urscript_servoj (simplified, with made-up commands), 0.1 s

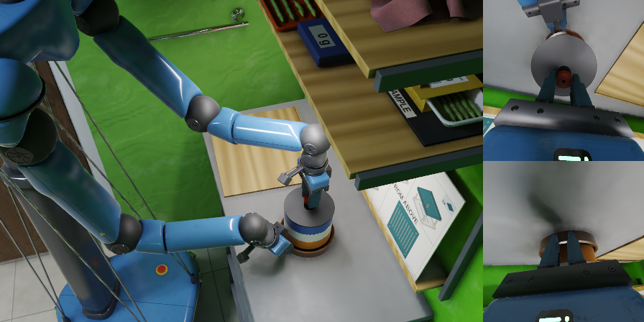R joints -10 12 82 19 -69 -40, 580 -59 36, 35 37 -86, -73 68 0, 19. L joints -20 45 59 0 -104 46, 642 7 178, 0 0 -100, -44 90 0, 30. Torso joints 728. Base. Camera 599 -849 1258, -11 67 -74, 99 12 -4
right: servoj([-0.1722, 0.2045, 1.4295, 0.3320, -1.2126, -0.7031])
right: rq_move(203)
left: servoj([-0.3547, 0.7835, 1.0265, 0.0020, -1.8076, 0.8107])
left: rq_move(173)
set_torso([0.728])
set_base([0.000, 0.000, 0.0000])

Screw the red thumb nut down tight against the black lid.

right: servoj([-0.1731, 0.2138, 1.3973, 0.3306, -1.2036, -0.7041])
right: rq_move(202)
left: servoj([-0.3570, 0.7780, 1.0347, 0.0035, -1.8116, 0.3349])
left: rq_move(255)
set_base([0.000, 0.000, -0.0001])
